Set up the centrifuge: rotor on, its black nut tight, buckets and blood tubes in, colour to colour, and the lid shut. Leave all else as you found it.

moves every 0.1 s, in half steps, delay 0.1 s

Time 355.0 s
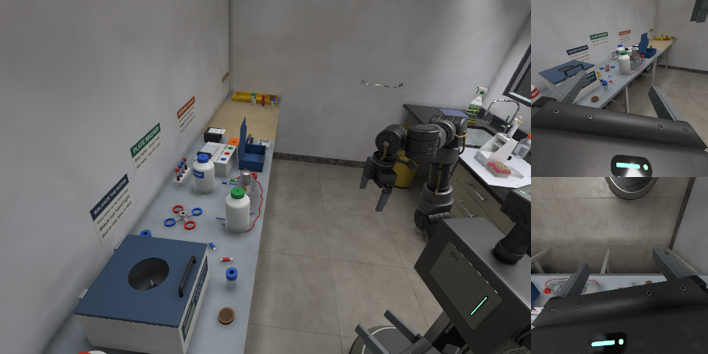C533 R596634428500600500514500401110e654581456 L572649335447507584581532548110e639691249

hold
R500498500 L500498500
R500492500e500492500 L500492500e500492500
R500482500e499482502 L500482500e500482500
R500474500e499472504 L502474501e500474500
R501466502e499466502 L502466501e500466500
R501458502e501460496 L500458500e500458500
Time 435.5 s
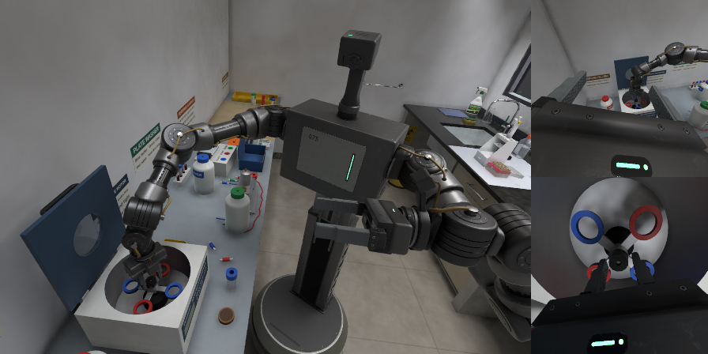C533 R422697384500600500550500586043e439599437 L526574336402507520521532592110e635616325

R500498500500386500500
R500500500501388498500e499502502
R500500500500386500500e501502502
R500500500500386500500e498504499
R498498499500388500500e502498499
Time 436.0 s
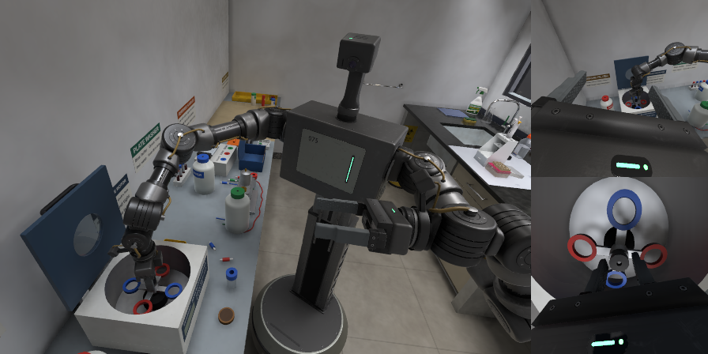C533 R422697384500600500465500593043e439599437 L526575336402507520521532592110e634617325

R501504502500388500500e500502500
R500500500500388500500e500500500
R500498500500386500500e499498502
R500500500501386498500e502500499
R500500500501386498500e499502502
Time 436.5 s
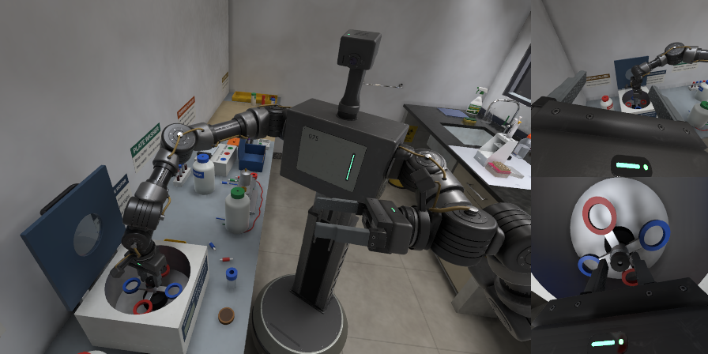C533 R422697384500600500401500513043e439599436 L526574336402507520521532592110e635616325

R500500500500410500500
R499500502500452500500
hold
R499500502500498500500
R502500501500500500460
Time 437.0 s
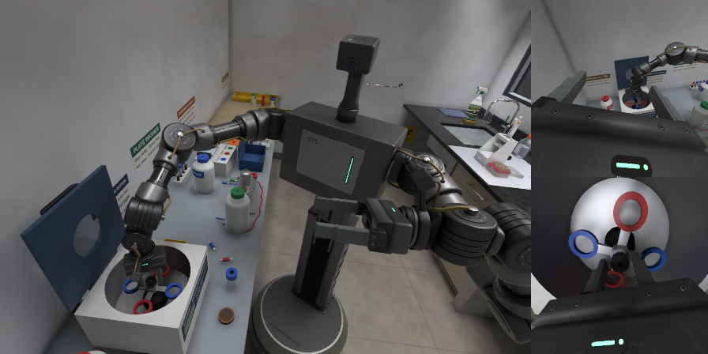C533 R422697384500600500407500463043e439598436 L526574336402507520521532592110e634616324

R500500500500500500460
R500500500500500500460
R500500500500500500464
hold
hold
R502500501500526500500
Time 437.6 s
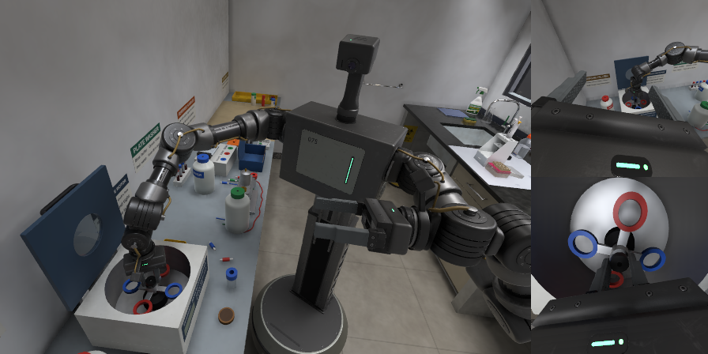C533 R421697384500600500407500463031e439598436 L526574336402507520521532592110e634617325

R502500501500570500500
R502500501500604500500
R502500501500618500500
R502500501500620500500
R502500501500620500500
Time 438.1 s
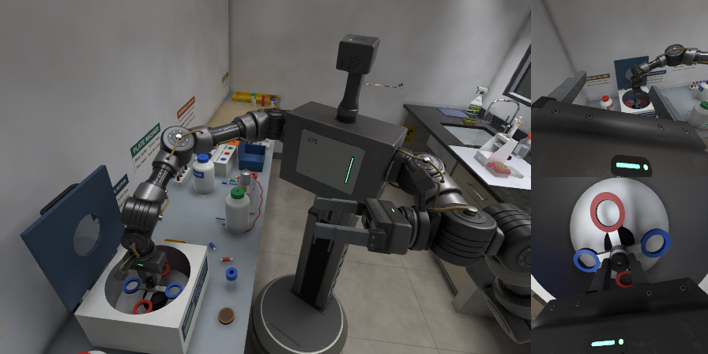C533 R421697384500600500403500523031e438602437 L526574336402507520521532592110e634617324

R504500501500620500500
R504500501500620500500e501510502
R504500501500622500500e502500499
R504500501500620500500e501496496
R504500501500620500500
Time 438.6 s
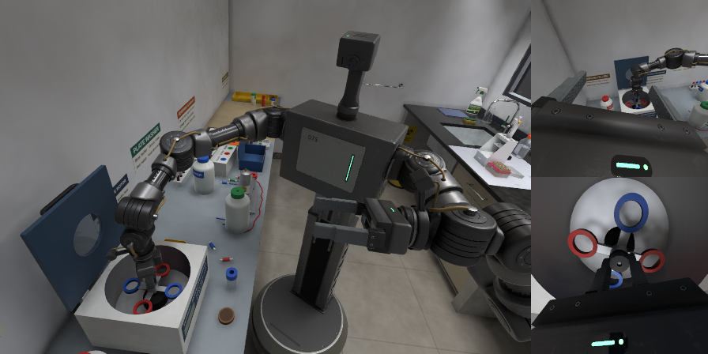C533 R421697384500600500470500595031e438606438 L526574336402507520521532592110e634616325

R504500501500620500500e498504501
R504500501500620500500e498498499
R504500501500620500500e501496498
R502500501500620500500e501502498
R502500501500620500500e500502500
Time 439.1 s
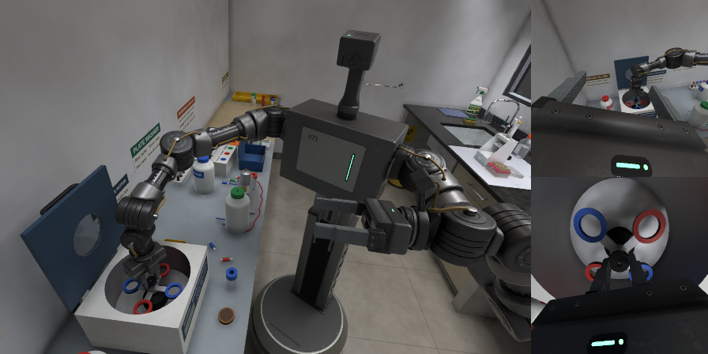C533 R421697384500600500567500574031e438606438 L526574336402507520521532592110e635616325

R502500501500620500500e499500498
R502500501500620500500e499500498
R502500501500620500500e500500500
R502500501500620500500e501498498
R502500501500620500500
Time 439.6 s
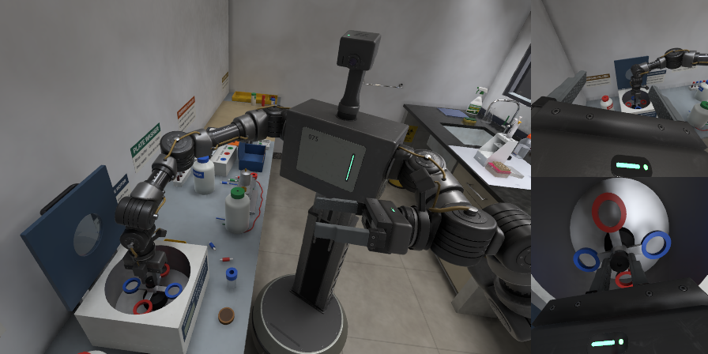C533 R421697384500600500598500480031e438606438 L526574336402507520521532592110e635616325

R502500501500620500500e500504500
R502500501500622500500
R502500499500622500500
R501500498500600500500e502512501
R500500500500556500500
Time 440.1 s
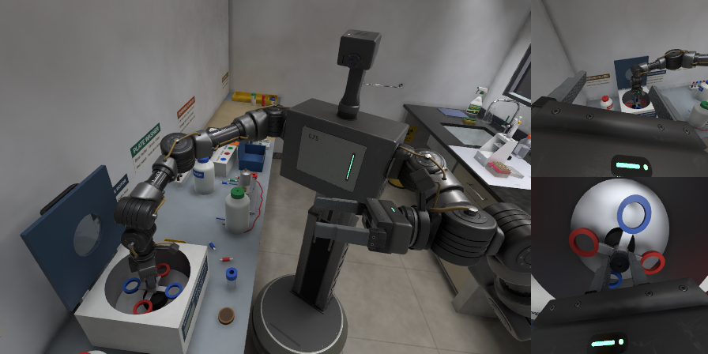C533 R422697384500600500525500403031e438609438 L526574336402507520521532592110e635616325

hold
R500500500
hold
R500500500500502500516
hold
hold
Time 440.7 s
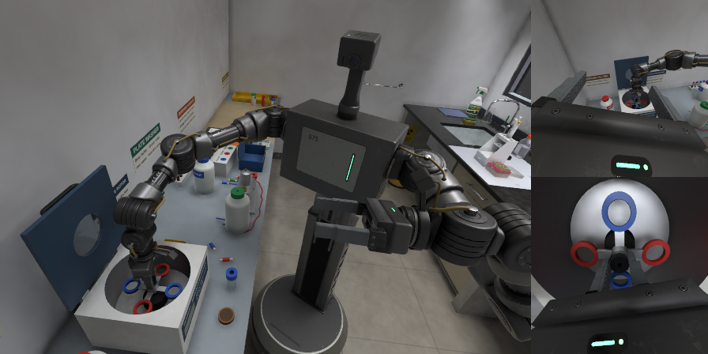C533 R422697384500600500512500401030e438609438 L526574336402507520521532592110e635616325

hold
R500500500500494500500
R500498500500456500500
R500496500500412500500
R500494500501386498500
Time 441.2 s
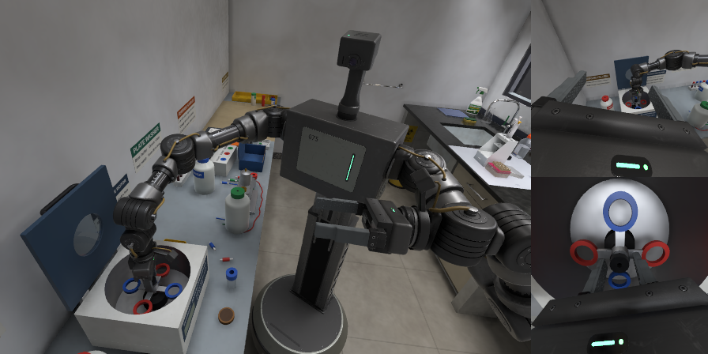C533 R422697384500600500530500405046e438607438 L526574336402507520521532592110e634616325

R500496500501382498500
R500494500500382500500e501472498
R502496501500382500500
R499494502500380500500
R499496502500380500500e502470494
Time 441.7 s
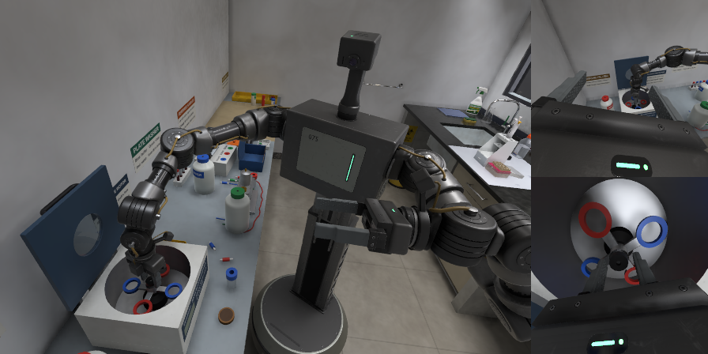C533 R422696384500600500597500475046e439602437 L526574336402507520521532592110e634616325

R500494500498380499500
R500494500500380500500e501480496
R500496500500382500500e499492498
R500496500500382500500e500496500
R500494500500382500500e498496501
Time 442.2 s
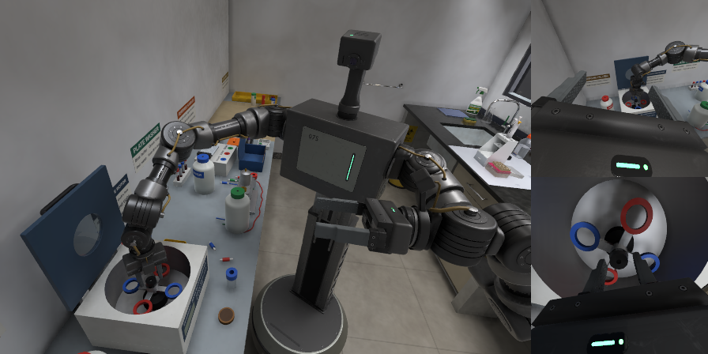C533 R422695384500600500571500570046e439597437 L526574336402507520521532592110e635616325

R499494502500380500500e499496502
R500496500500380500500e498498499
R500496500500380500500e500498500
R502496501500380500500e499500502
R500492500500390500500
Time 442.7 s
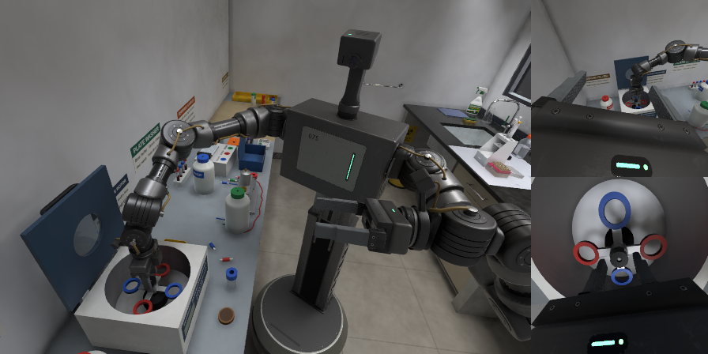C533 R422694384500600500486500599046e439597437 L526574336402507520521532592110e635616325

R500498500500426500500
hold
hold
hold
R499476502
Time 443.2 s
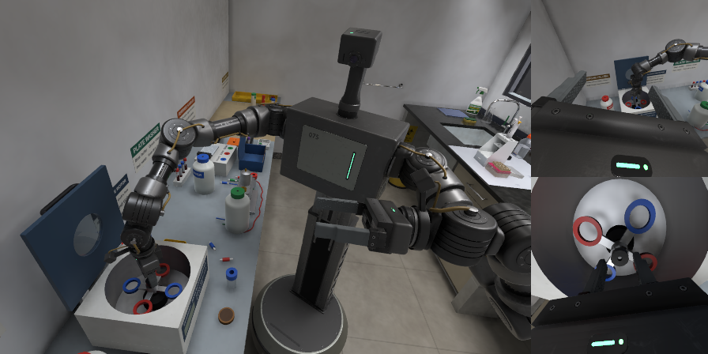C533 R422693384500600500437500578046e439595437 L526574336402507520521532592110e635616325

R501450504
R511430526497500503500
R524430555493500508500
R533444580490500512500
R537466594488500513500
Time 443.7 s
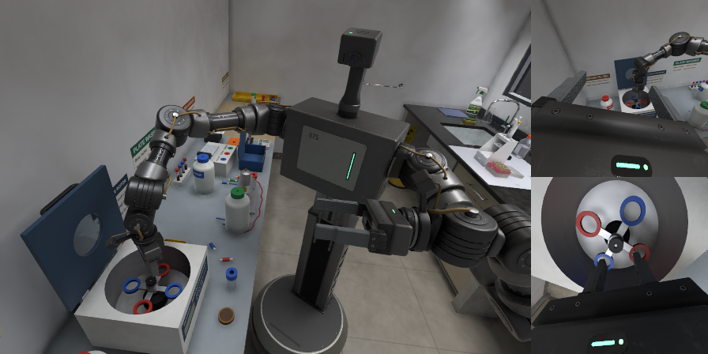C533 R424682389497600498438500578046e434586446 L526574336402507520521532592110e635616325

R541484602487500515500e461476605
R543492602487500515500e470482597
R544496600487498515500
R541498603487498517500
R528500606486500519500
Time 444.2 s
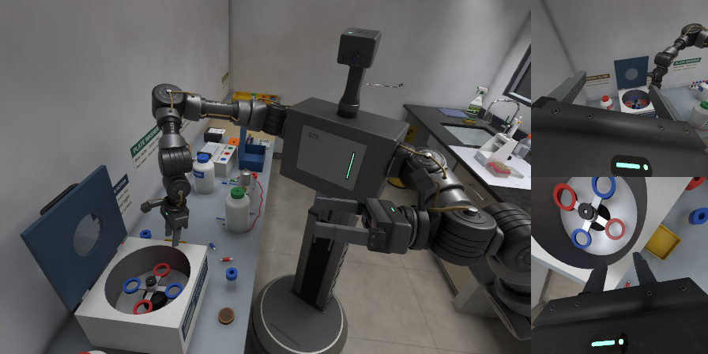C533 R435676415482597485437500578046e423580475 L526574336402507520521532592110e635616325

R511502607484500520526
R477504595481498524500e486544619
R445504582478498527500e494562650
R413506556478500527500e508560659
R393506531481500524500
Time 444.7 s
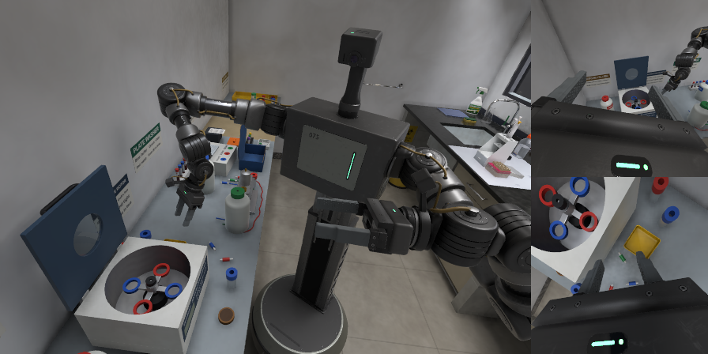C533 R432677437466589471437501577064e421588499 L526574336402507520521532592110e635615325

R383506508484500520500
R381504495486500519500
R381506486486500519500
R384512485487498517500
R386524485485498516500
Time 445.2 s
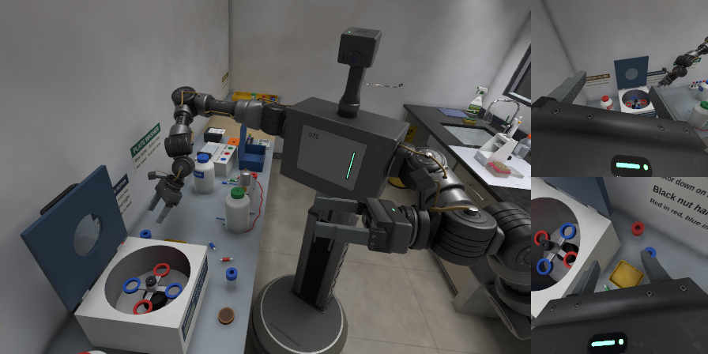C533 R401679440449576459437500578072e426598526 L526574336402507520521532592110e635615325

R392536485485498516500
R406558485488498513500
R425574486490498512500
R456578487
R479568492
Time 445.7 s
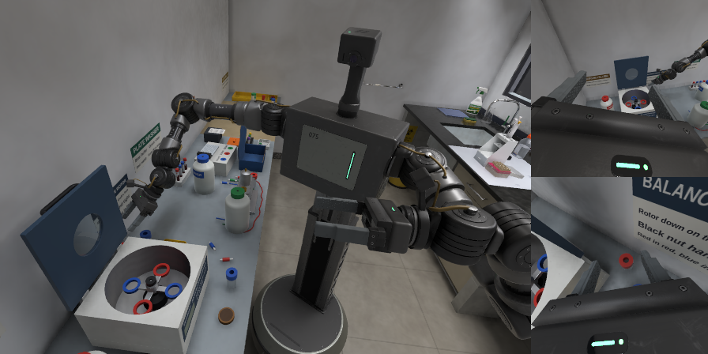C533 R379690438442566453437500577072e425604522 L526574337402507520521533592110e635615325

R496542493498498501500
hold
hold
hold
hold
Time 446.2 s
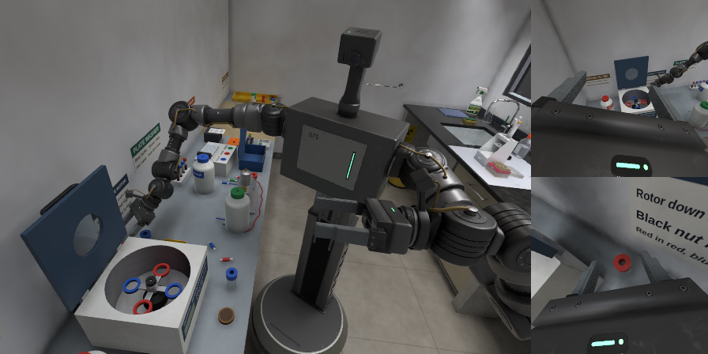C533 R376699437441565451436500577072e424609517 L526574336402507520521532592110e635615325

hold
hold
R501500498
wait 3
R492530491
R484560485
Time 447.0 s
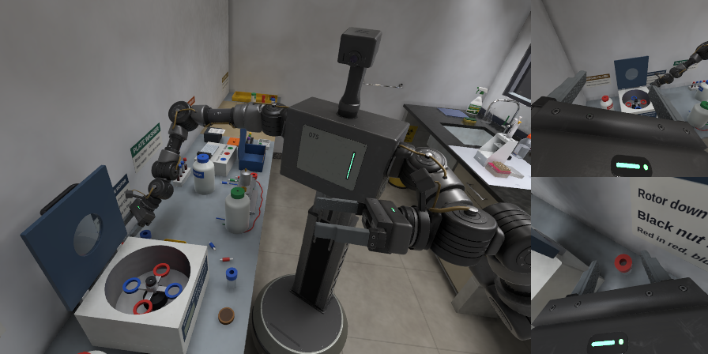C533 R376699437441565451436500577072e424609516 L526574336402507520521532592110e635616325

R480574482
R479564486
R484548489
R490534493
R497518495
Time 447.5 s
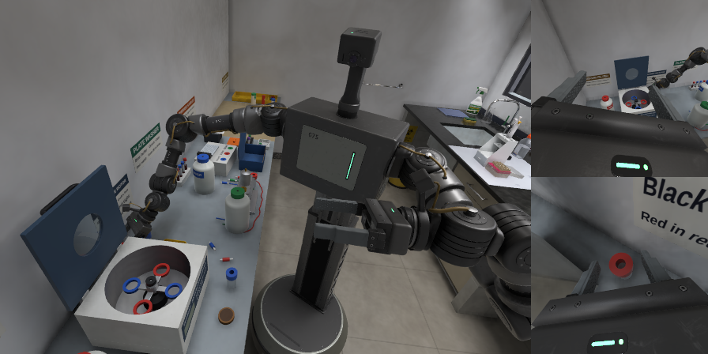C533 R372714433442565451436500577072e423618505 L526574336402507520521532592110e635615325

hold
hold
R500500500500500500460
R500500500500500500460
R500500500500500500460
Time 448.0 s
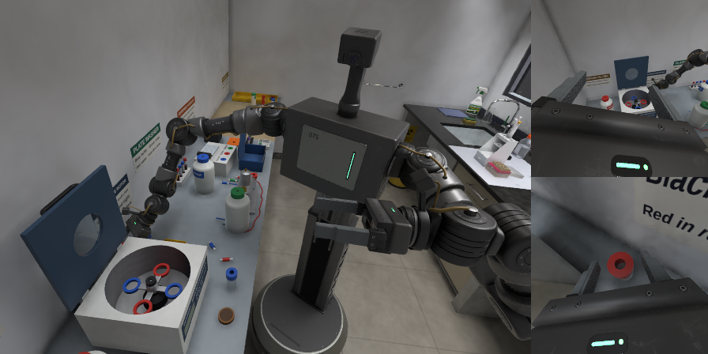C533 R371716432441565451436500577072e424620503 L526574336402507520521532592110e635615325

R500500500500500500460
R500500500500500500460
R502500501500500500460
hold
hold
hold
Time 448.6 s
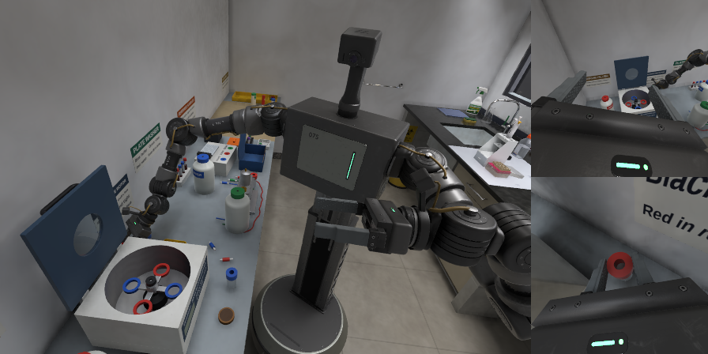C533 R371716432441564451436500577041e424620503 L526574336402507520521532592110e635616325

R500500500
hold
R499500502
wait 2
R499480502
R502456501
R506422500
R516398503
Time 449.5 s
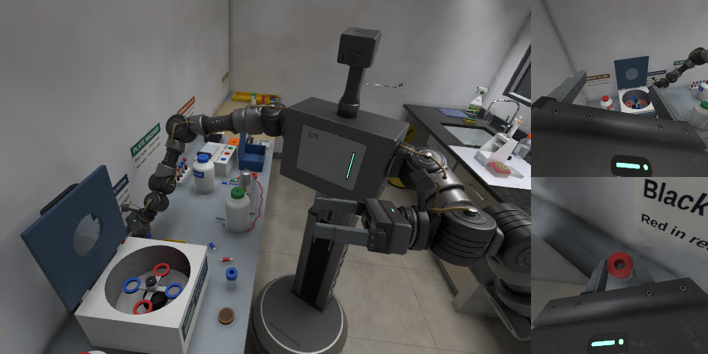C533 R372709433441565451436500577041e423615508 L526574336402507520521532592110e635616325

R536390506
R552396509500498500500
R568404509500496500500
R574412509
R579414500498496499500
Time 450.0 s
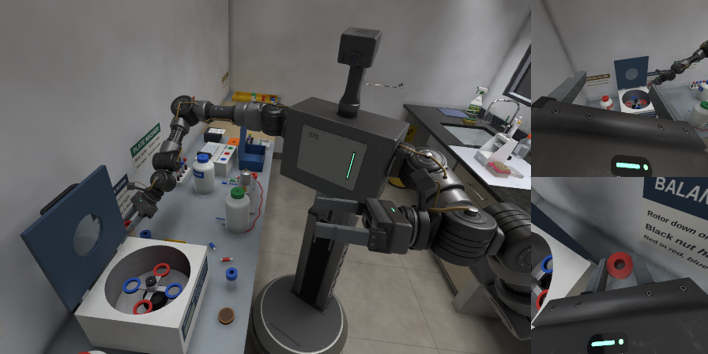C533 R385684435442565451435500576041e425604525 L526574336402507520521532592110e635616325

R575412486498494499500
R565414463500492500500
R553418438500492500500
R537426417500492500500
R523436405500492500500e472466409
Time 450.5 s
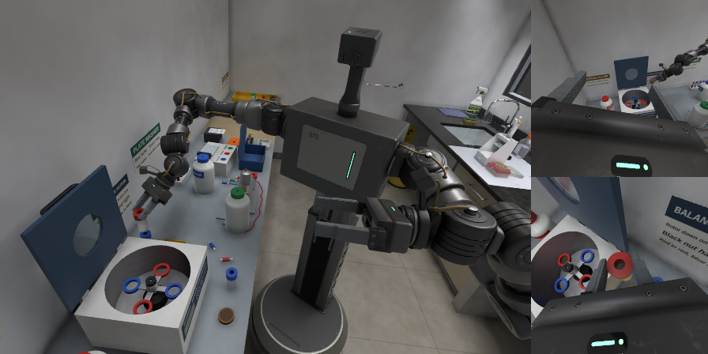C533 R399665427445564447431500572041e426599526 L526574337402507520521533592110e635616325

R514442396500490500500
R508446394502490501500
R505452391500492500500
R505460391499492502500
R510472388499490502500
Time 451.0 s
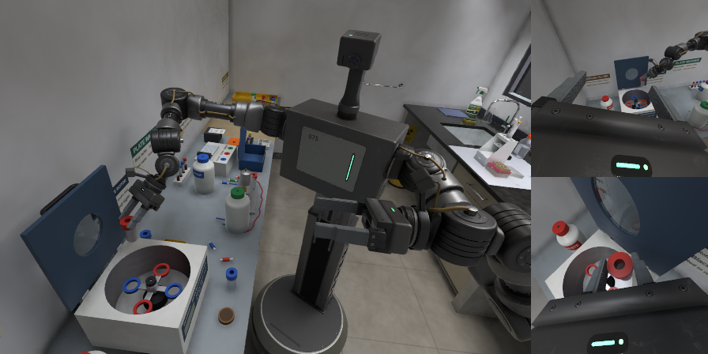C533 R402651398449564443425500566041e420590497 L526574336402507520521532592110e635616325

R515484386500490500500e505486397
R525510391500492500500e510494395
R535534402500494500500
R545564424
R548584443498498501500
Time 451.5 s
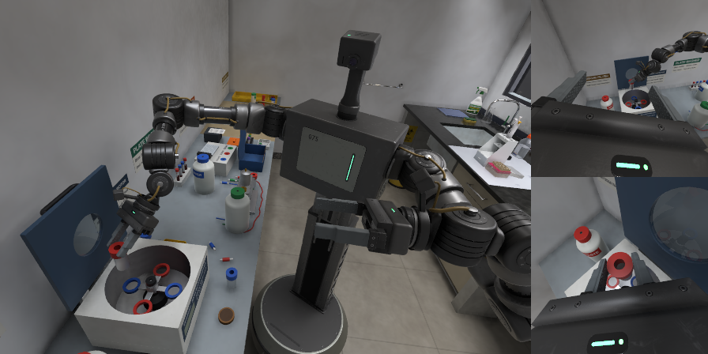C533 R409656372453565440421500561041e423591471 L526574336402507520521532592110e635616325

R547596461
R544600469
R533590480e513550462
R518574489
R507542498
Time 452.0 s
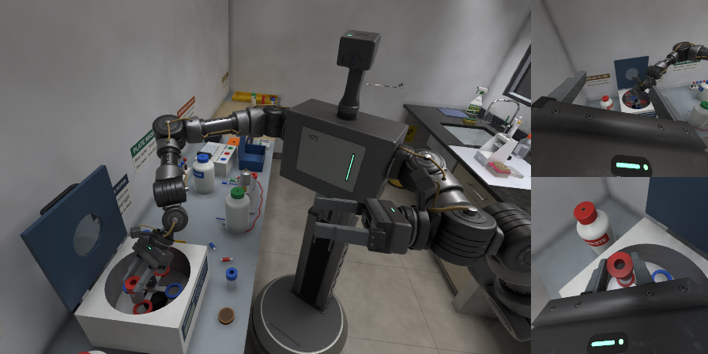C533 R418678364453564439421500561041e426604460 L526574336402507520521532592110e635616325

hold
hold
hold
hold
hold
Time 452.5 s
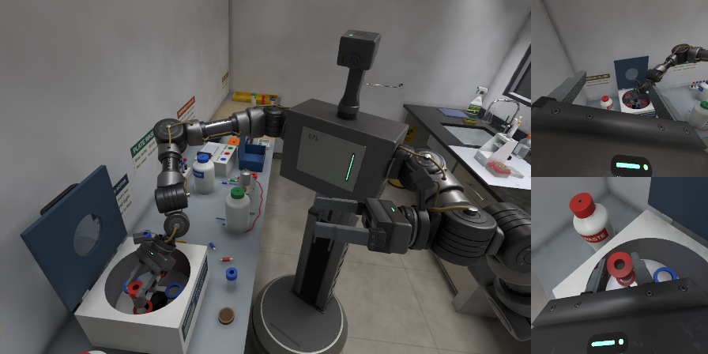C533 R418680365453564439421500561041e426606460 L526574336402507520521532592110e635616325

R501512498
R501526498
R502542501
R500548500
R499558502
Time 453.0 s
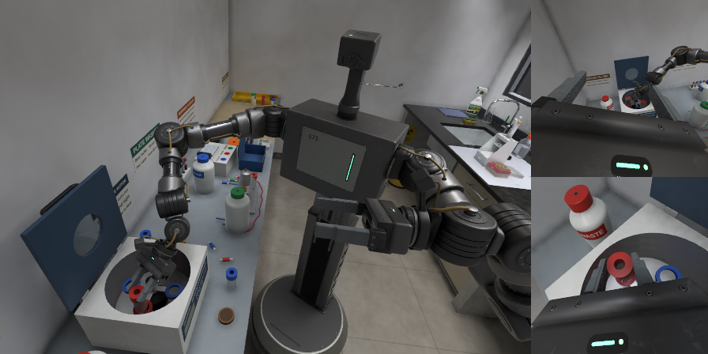C533 R418686364453564439421500561041e427608459 L526574336402507520521532592110e635616325

R500562500
R502560501
R502548501
R499526502
hold
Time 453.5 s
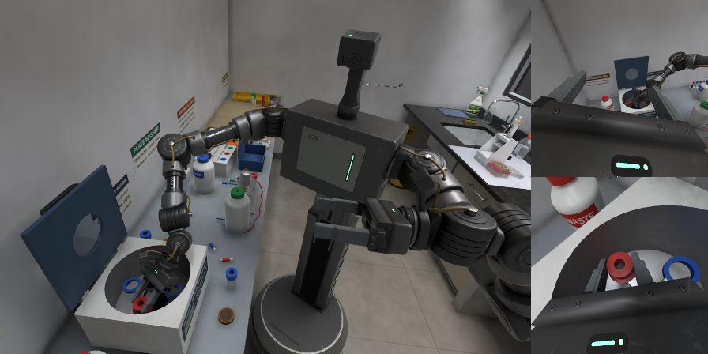C533 R418700364453564439421500561041e429617457 L526574336402507520521532592110e635616325

hold
R500502500501500498515
hold
hold
hold
hold
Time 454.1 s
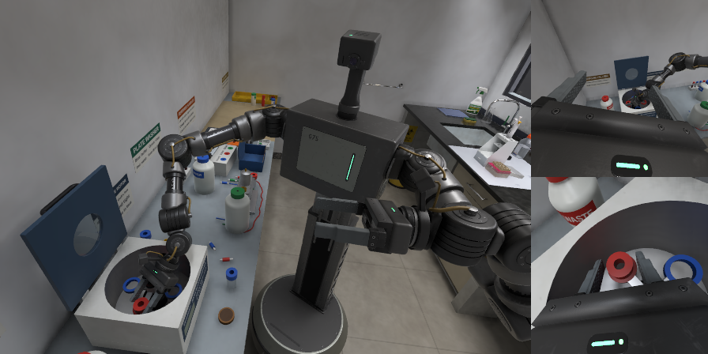C533 R418700364454564439421500561056e430618457 L526574336402507520521532592110e635616325

hold
R502470501e493474502
R503442503502498501500
R509420513504494499500
R518422530509488498500
R531430544512482495500
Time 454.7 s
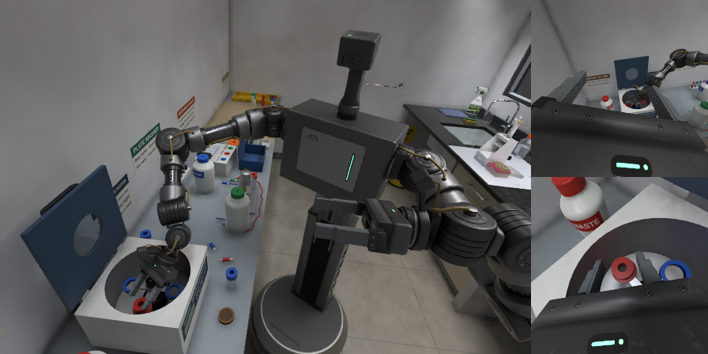C533 R419691365455565439420500559056e428611459 L526574336402507520521532592110e635616325

R540442557516476494500
R544448563519472493500
R542450562519474493500
R536456554516478494500e489450536
R529466542514482496500
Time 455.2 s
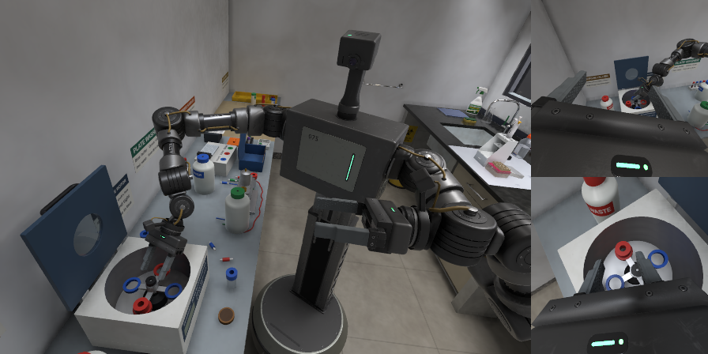C533 R428676379470574441410497542056e423598471 L526574336402507520521532592110e635616325

R517482526509488496500
R507494510
hold
hold
hold
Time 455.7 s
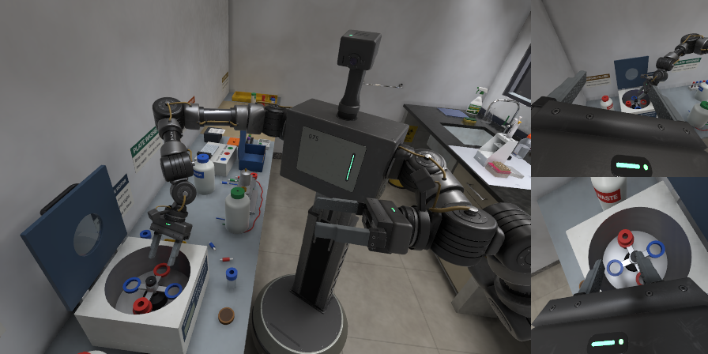C533 R432672385476579443406496534056e422593475 L526574336402507520521532592110e635616325

B498500504
B490500517
B480499535
R508496500 L511496505 B472499551
B467498561
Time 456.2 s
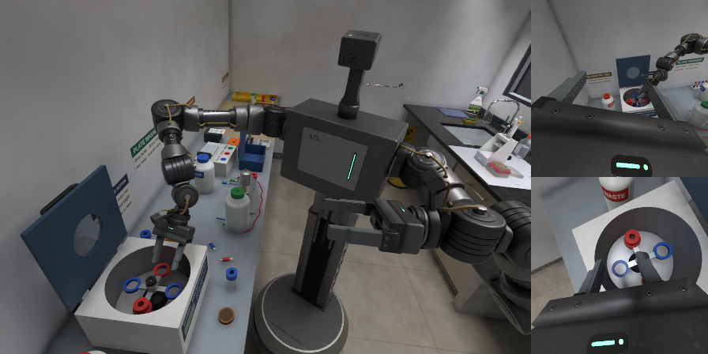C533 R438673380480579442404497529056e424593471 L533575337401507515517532593110e644616331

L513496504 B464498565
R502498501 L504500501 B465498562
B470498552
B478499538
L490500497 B488500519
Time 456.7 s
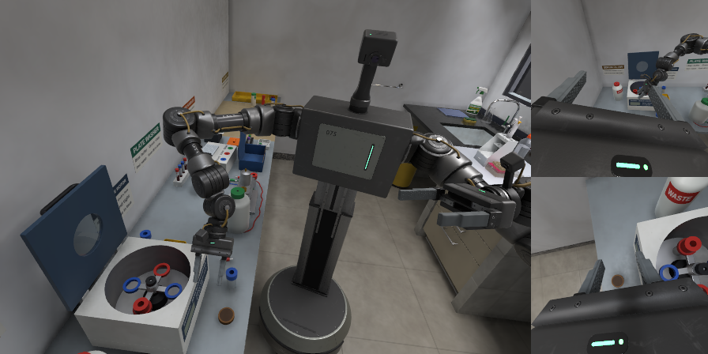C533 R475671366494579439400496505056e439593449 L579574348401507491494533594110e687616371

R492504498 L489502495 B496500503
B496500491
R494504498 B491500481
L499498504 B484500471
L502494513 B479500462
